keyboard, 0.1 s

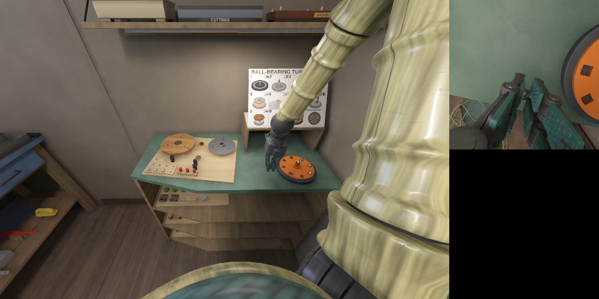R 218 527 529, -2 100 0, 100 2 -3, 11. Camera 614, 0 63 78, 100 0 0

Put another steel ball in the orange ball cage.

> d24 s3 x11
